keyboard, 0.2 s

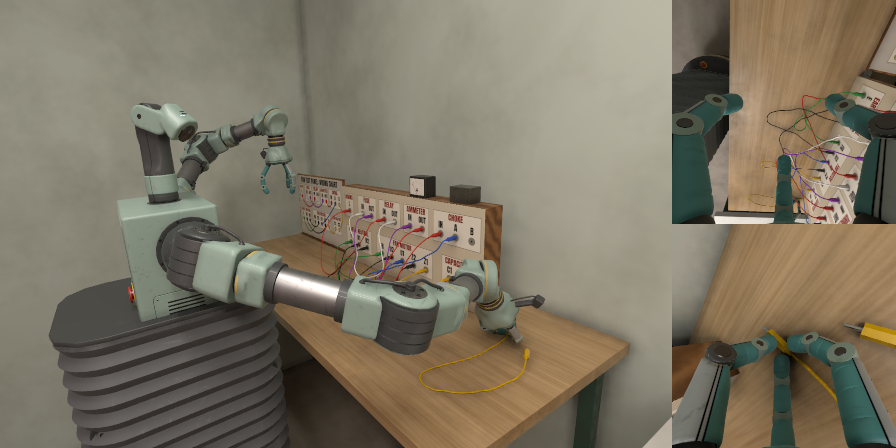R 392 495 821, 49 77 41, -59 63 -49, 14, tips 0 -17 147, 13 5 145, -13 5 145. L -202 180 1316, 2 100 6, 29 -7 96, 94, tips 0 55 146, 48 -28 147, -48 -27 147. Base. Camera 1330, -1 24 97, 100 6 0

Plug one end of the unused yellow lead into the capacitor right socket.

R> x12 index -21 -14 -15 middle 22 -15 -15 L> d1
